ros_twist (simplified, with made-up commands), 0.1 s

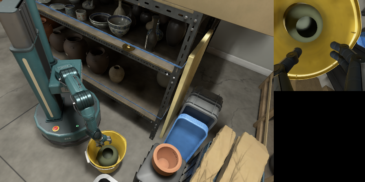R 286 -405 319, 31 8 -95, 92 23 32, 50, tips 0 -39 122, 10 26 123, -10 26 123. Camera 276 -913 1424, 22 65 -73, 97 -21 11

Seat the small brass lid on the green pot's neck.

twist: {linear: {x: 0.038, y: 0.092, z: 0.216}, angular: {x: 0.19, y: 0.03, z: -0.23}}
gripper: {position: 0.040}
thumb: {thumb_x: 0.000, thumb_y: 0.028, thumb_z: 0.000}
index: {index_x: 0.000, index_y: 0.000, index_z: 0.000}
middle: {middle_x: 0.000, middle_y: 0.000, middle_z: 0.000}
